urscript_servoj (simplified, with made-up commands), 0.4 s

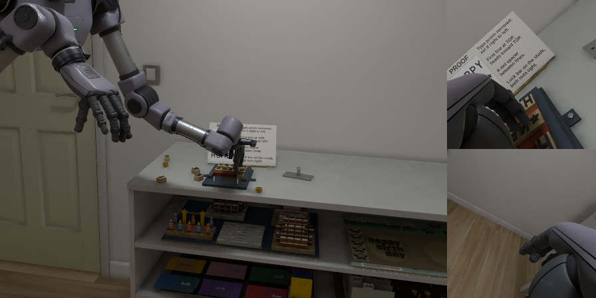R joints 12 36 131 -147 99 -157, 430 -247 345, 0 0 -100, 100 0 0, 96, tips 15 -12 123, 26 105 124, 5 106 125, -16 106 122, -40 102 103. L joints 13 13 59 -34 -85 107, 412 524 59, -7 18 -98, 24 -95 -19, 37, tips 15 -21 124, 23 -72 125, 5 -73 125, -11 -40 64, -27 -38 58. Torso joints 783. Base. Camera 1031 -959 558, -40 88 -26, 90 42 4
right: servoj([0.2085, 0.6311, 2.2871, -2.5690, 1.7290, -2.7378])
right: rq_move(0)
right: set_thumb([0.015, -0.012, 0.123])
right: set_index([0.026, 0.105, 0.124])
right: set_middle([0.005, 0.106, 0.125])
right: set_ring([-0.016, 0.106, 0.122])
right: set_little([-0.040, 0.102, 0.103])
left: servoj([0.2268, 0.2271, 1.0296, -0.6012, -1.4836, 1.8598])
left: rq_move(156)
left: set_thumb([0.015, -0.021, 0.124])
left: set_index([0.023, -0.072, 0.125])
left: set_middle([0.005, -0.073, 0.125])
left: set_ring([-0.011, -0.040, 0.064])
left: set_little([-0.027, -0.038, 0.058])
set_torso([0.783])
set_base([0.000, 0.000, 0.0000])

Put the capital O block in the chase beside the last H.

right: servoj([0.2083, 0.6307, 2.2875, -2.5700, 1.7291, -2.7380])
left: servoj([-0.0342, 0.3257, 1.3433, -0.4751, -1.6059, 1.9040])
left: rq_move(151)
left: set_thumb([0.015, -0.020, 0.124])
left: set_index([0.023, -0.073, 0.125])
left: set_middle([0.005, -0.074, 0.125])
left: set_ring([-0.011, -0.040, 0.065])
left: set_little([-0.027, -0.038, 0.059])
